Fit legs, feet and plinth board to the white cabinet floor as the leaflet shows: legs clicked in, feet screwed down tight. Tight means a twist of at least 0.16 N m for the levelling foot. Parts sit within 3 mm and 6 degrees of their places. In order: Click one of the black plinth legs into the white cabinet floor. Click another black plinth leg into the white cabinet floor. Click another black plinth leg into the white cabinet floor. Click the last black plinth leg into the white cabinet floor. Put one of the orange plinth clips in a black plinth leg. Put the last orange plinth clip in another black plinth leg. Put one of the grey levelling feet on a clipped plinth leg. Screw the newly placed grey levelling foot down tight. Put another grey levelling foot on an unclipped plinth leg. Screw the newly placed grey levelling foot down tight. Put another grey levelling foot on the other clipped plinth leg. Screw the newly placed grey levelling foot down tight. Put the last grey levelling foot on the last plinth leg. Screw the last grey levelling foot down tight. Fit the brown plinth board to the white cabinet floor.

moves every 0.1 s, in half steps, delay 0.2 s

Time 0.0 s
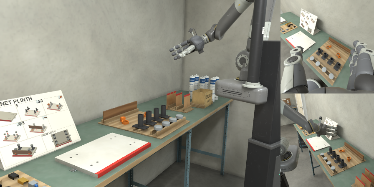C512 R556525650413550496495498600152t500408676i530590678m500590678r470590678e654433582

hold
Ri500503499r500503499
Ri500513494r500513494
Ri500520490r500520490
Ri500527483r500527483
Ri500521485r500521485
Ri500514489r500514489
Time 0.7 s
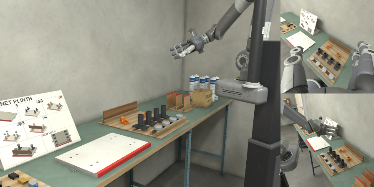C512 R556525650413550496495498600152t500407676i530610668m500590678r470610668e654433582

Ri500507494r500507494
hold
Rt500501500m500499500
Rt500509500m500491500
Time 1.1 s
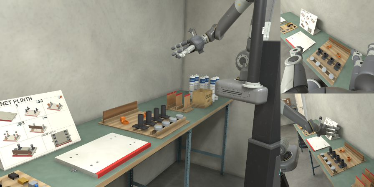C512 R556525650413550496495498600152t500407676i530624657m500590678r470624657e654433582

R500498500t500512500m500488500
Rt500511499m500489499
R500498500t500509499m500490499
Rt500507500m500489500
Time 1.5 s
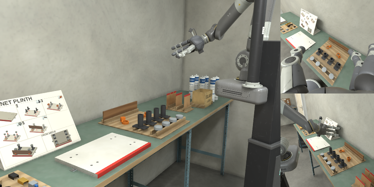C512 R556525650413550496495498600136t500419676i530624657m500578678r470624657e654433582

Rt500507500m500488500
Rt500507500m500488500
Rt500507500m500488500
Rt500508500m500488500
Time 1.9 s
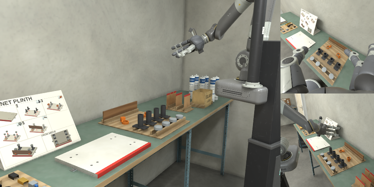C512 R556524650413550496495498600114t500427676i530624657m500564678r470624657e654433582

Rt500508499m500490500
Rt500509500m500495500
Rt500509500m500497500
Rt500510500
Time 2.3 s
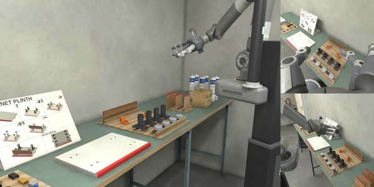C512 R556524650413550496495498600093t500436676i530624657m500552678r470624657e654433582

Rt500510500
Rt500503500i500498502m500489499r500498502
Rt500497500i500501500m500499500r500501500
Rt500502500
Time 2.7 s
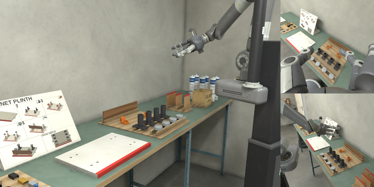C512 R556524650413550496495498600080t500445676i530624657m500548678r470624657e654433582

R501500504
R504500517498506501500t500504500
R510504542498514501500
R520506569498524504500
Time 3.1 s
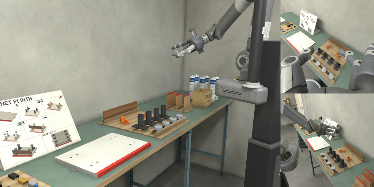C512 R556524652413549498497499600080t500446676i530624658m500549678r470624658e654433582

R534510596498534504500
R550518619497542502500
R572526635497548502500
R598534649496556501500
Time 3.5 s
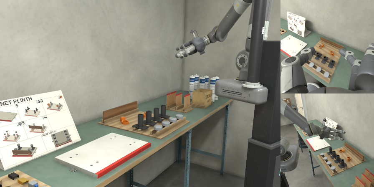C512 R564527673414548517520501598079t500447676i530624658m500549678r470624658e650432589

R625544652494562499500
R651552643493566497500
R676560630491570494500
R694566610491570491500
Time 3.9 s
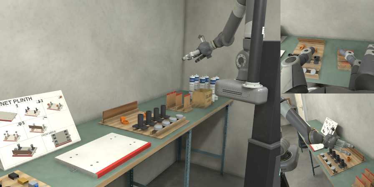C512 R590536706429549550560506580079t500447676i530624658m500550678r470624658e645432602

R702568584490568490500
R703568557489564488500
R694564531486560488500
R676558510487554489500
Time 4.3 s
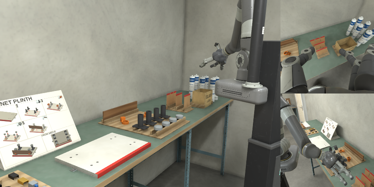C512 R635551726463558573591506541079t500447676i530624658m500550678r470624658e645434616

R653550497489546491500
R622540489490536490500
R591530487491528491500
R558518488495518496500e507504510
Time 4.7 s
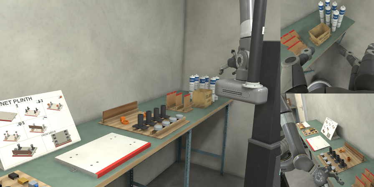C512 R669563726492566575600502508079t500447676i530624658m500550678r470624658e646437625

R525506494498510497500e507500503
R509500499e502498499
R500500500e499500498
R498500501500500500500e499502498
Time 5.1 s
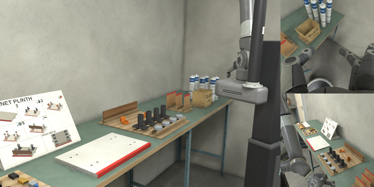C512 R677565725500568573600500499079t500447676i530624658m500550678r470624658e647437626

hold
hold
hold
B500500503
B500500510
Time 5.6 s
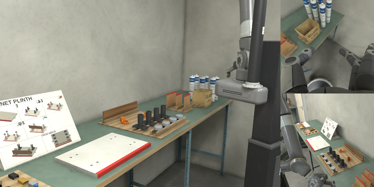C512 R677565725500568573600500499079t500447676i530624658m500550678r470624658e647437626

B500500520
R497500499 B500500529
B500500538
B500500547
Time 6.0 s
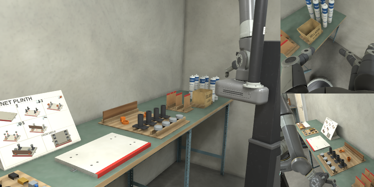C512 R671565726497568573600500504079t500447676i530624658m500550678r470624658e644437626

B500500555
B500500561
R497500499 B500500566
B500500571
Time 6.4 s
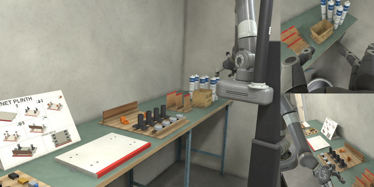C512 R649565727486568572598500519079t500447676i530624658m500550678r470624658e637437623

B500500575
B500500578
B500500579
B500500578
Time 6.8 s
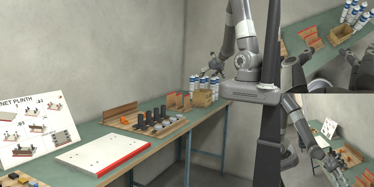C512 R616565722470568567592500540079t500447676i530624658m500550678r470624658e628437618

B500500578
B500500575
B500500571
B500500567
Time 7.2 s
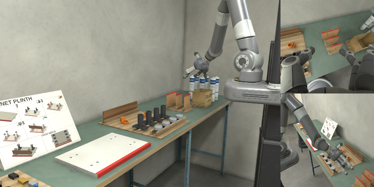C512 R584565708455568558579500561079t500447676i530624658m500550678r470624658e620437611

B500500561
B500500554
B500500546
R502500501 B500500539
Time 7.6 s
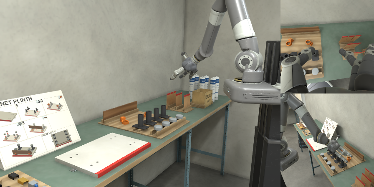C512 R560565692445568548565500576079t500447676i530624658m500550678r470624658e615437604

B500500529
R501500503 B500500520
B500500510
R501500503
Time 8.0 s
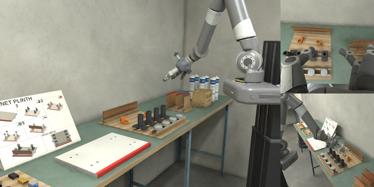C512 R549565681440568542557500582079t500447676i530624658m500550678r470624658e613437601

hold
hold
hold
R500512500
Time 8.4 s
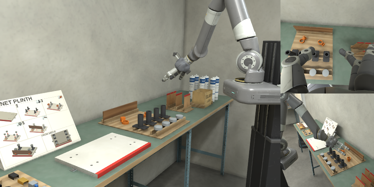C512 R548565680439568541556500583079t500447676i530624658m500550678r470624658e613437601

R501530503
R500554504
R502578505500502500500
R504594506
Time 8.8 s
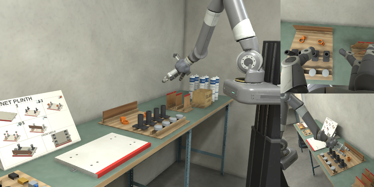C512 R548570681439568541556500583079t500447676i530624658m500550678r470624658e606440604

R504600506500502500500
R505596504e418572552
R505584504e435568548
R504560501e454552532
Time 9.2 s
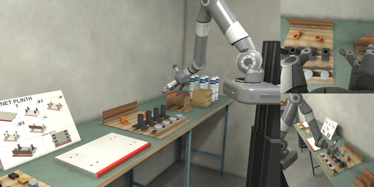C512 R549591682440568541557500582079t500447676i530624658m500550678r470624658e586455616

R502536501e472532517
R503516499e488514508
hold
R500500500
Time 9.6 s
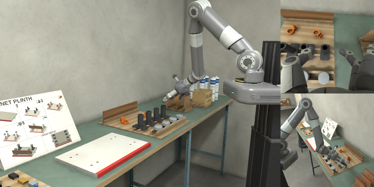C512 R549603682440568542557500582079t500447676i530624658m500550678r470624658e579463621

hold
hold
hold
hold
R500486500
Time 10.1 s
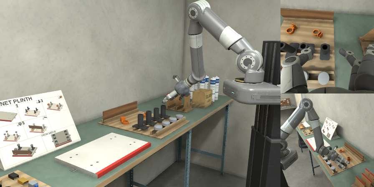C512 R549603682440568542557500582079t500447676i530624658m500550678r470624658e579463621

R500468500
R501442498
R501420498
R500408500
